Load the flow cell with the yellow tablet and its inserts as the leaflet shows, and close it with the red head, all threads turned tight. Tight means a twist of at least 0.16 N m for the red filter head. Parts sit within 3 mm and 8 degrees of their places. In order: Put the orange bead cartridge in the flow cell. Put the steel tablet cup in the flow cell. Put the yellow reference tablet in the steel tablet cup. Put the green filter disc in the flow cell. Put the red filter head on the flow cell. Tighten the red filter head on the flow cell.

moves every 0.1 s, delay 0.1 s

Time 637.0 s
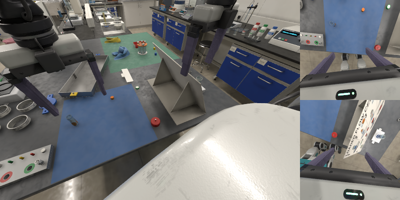C547 R540554341500600500580500560128e605503307 L445564308500600500580500560128e403513248

hold
B500500496
B501500486
B502500473
R501500500 L501500501 B502500460
B503500448
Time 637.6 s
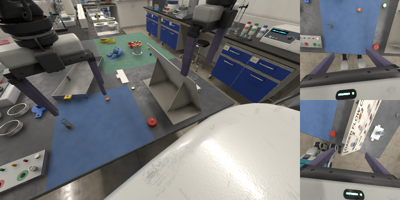C547 R540554341500600500580500560128e604503308 L445564308500600500580500560128e403513246

B504500439
R501500500 B504500433
B504499429
L501500500 B504499427
B504500428
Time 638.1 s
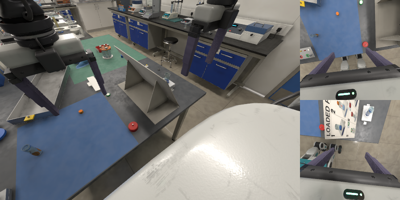C547 R540553341500600500580500560128e603503309 L445564308500600500580500560128e403513245

B504500432
B503500439
B503500448
B502500459
R499500500 L499500499 B502500472
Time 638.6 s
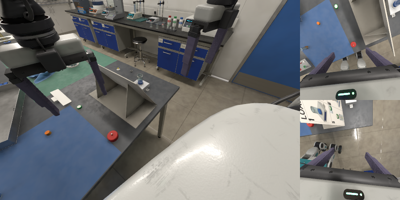C547 R540554341500600500580500560128e604503308 L445564308500600500580500560128e403513246

B501500485
R498500500
L499500500
hold
hold
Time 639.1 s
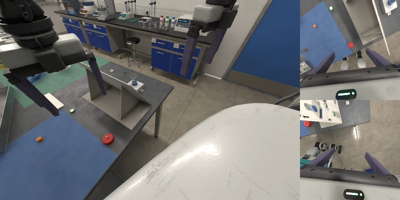C547 R540554341500600500580500560128e605503307 L445564308500600500580500560128e403513248

L500500500
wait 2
R504506502500502500460 L492504500500499500460
R509514505500505500460 L481509499500497500460
R516525508500506500460 L468515499500497500460
R521533511500506500500e515530498 L459519499500497500500
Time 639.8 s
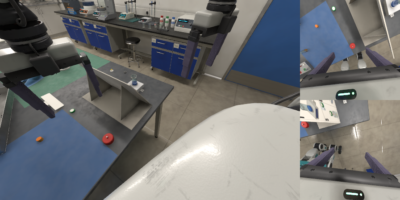C547 R543558343500600500583500556128e606506307 L439567308500600500579500562126e401515246

R523536512500506500460e514527494 L456520498500497500460
R522535511500505499460e512520492 L456520497500497500460
R521538513500505499460 L455521498500497500460
R520540516501505499476 L453521499500497501500
R510539521501506499500 L452522498500497501500
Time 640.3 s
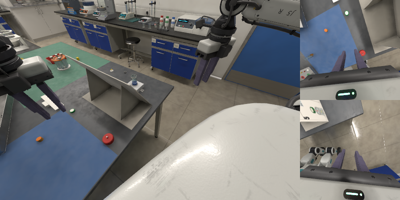C547 R555578350500600499589501546035e613518304 L414578307501600500575499566035e391522237

R496536527500506500500 L451522498500497501500
R483527529500505500500 L453522499500497500500
R474517527501505500500e477568537 L456521498500498500500
R466510526501506500500e465566537 L457521498500498501500
R460504526501506499500e456547536 L455524498500497501500
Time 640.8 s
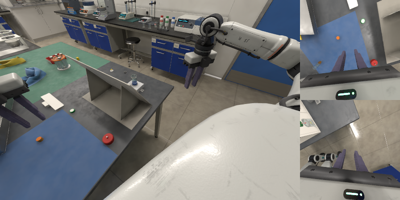C547 R548594364499600499593501537035e607538315 L388590306501600500572500570035e386529231

R459501524501506499500e456526531 L457530499501497500500
R464501521501506500500e465508523 L462537499501497501500
R473501516501505500500e473500517 L472541499500497501500
R482501511501504500500e482498511 L484541500500497501500
R489501507e490498506 L492535500501497501500
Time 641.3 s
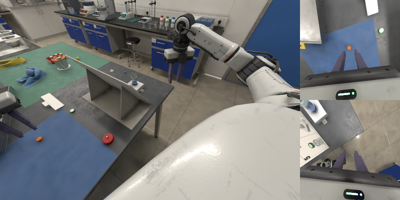C547 R529595375500600499596500527035e586551331 L369609305501600499567500574035e386537232

L497524500
L500514500
L501506501
R500500500500501500500
hold
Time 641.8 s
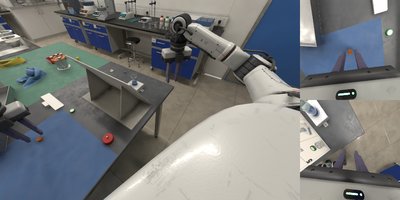C547 R528595376500600500597500526035e584550332 L367619305500600500566500575035e386543232

hold
L500506500
L500512499
L500513499
L500510500
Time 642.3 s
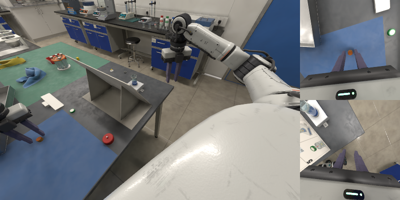C547 R528595376500600500597500525035e584550332 L367622304500600500566500575035e386544232

L501506500
hold
hold
L500499500500500500483
hold
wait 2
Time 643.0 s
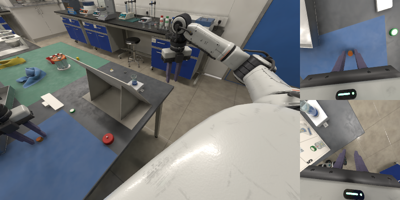C547 R528595376500600500597500525035e584550332 L367624304500600500566500575035e387545232

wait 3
L500500500500500500497
hold
hold
L500492500
L501482500
L507469500
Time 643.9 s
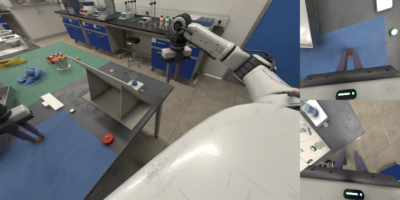C547 R528595376500600500597500525035e584550332 L367623304500600500566500575020e386545232

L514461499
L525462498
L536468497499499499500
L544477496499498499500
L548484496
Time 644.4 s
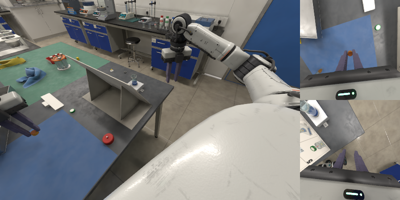C547 R528595376500600500597500525035e584550332 L378604304500600500565500576020e384536229

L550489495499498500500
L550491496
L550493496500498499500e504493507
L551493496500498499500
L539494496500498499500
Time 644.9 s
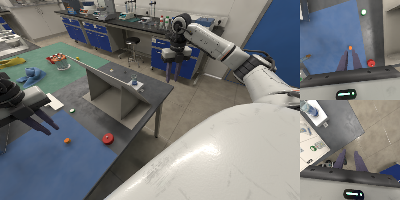C547 R528595376500600500597500525035e584550332 L406598302499600500563500578017e384532229

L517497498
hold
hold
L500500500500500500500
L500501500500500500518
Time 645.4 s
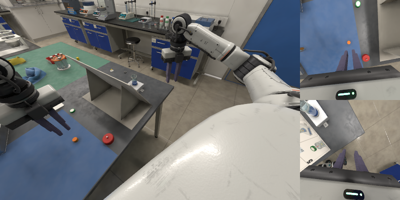C547 R528595376500600500597500525035e584551332 L416596301500600500561500579017e386531232

L497507502500499500500
L493516503499498500500
L489528506500497500500
L487536508500497500500
L489537506500497500500
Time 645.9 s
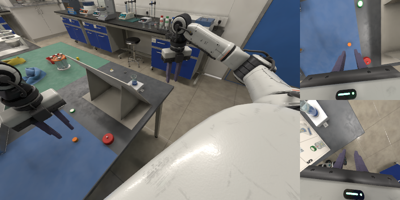C547 R528595376500600500597500525035e584550332 L413603302500600500559500581035e386535232

L494532504
L497522502501498500500
L499514500
L499506500500499500500
L500501500
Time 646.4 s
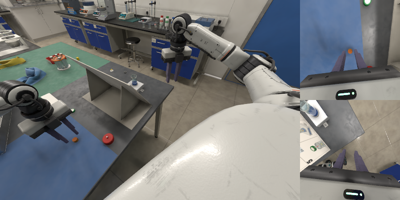C547 R528595376500600500597500525035e584550332 L409618304500600500555500583035e386542233

hold
hold
L500507501
L500513501
L500513500
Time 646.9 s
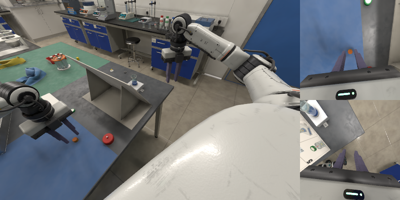C547 R528595376500600500597500525035e584550332 L409620304500600500555500583035e387543233

L499510500
hold
L500502500
L500500500501500500483
hold
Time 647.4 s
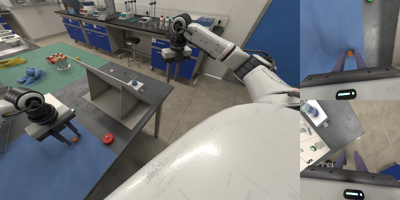C547 R528595376500600500597500525035e584550332 L409624304500600500555500583035e387545233

hold
hold
hold
hold
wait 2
L500491500
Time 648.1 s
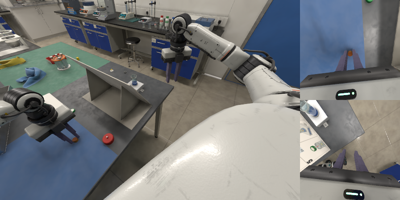C547 R528595376500600500597500525035e584550332 L409624304500600500555499583020e387545233

L502480500
L508466499
L516457498
L527458497
L538465495499500500500
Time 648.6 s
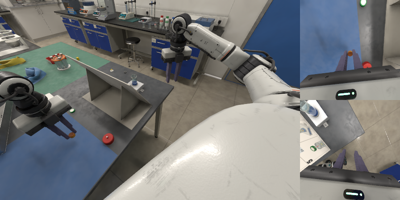C547 R528595376500600500597500525035e584550332 L414608303500600501555499583020e386539233

L545474494
L549480494
L551484493
L552485493
L552485493e520487521
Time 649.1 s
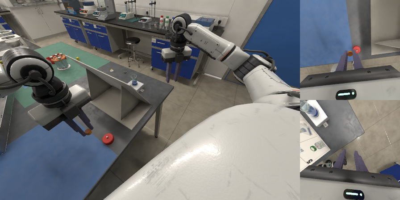C547 R528595376500600500597500525035e584550332 L441595300500600500555500583020e392531241

L551486493
L546488494
L539489495
L529491496
L518495498
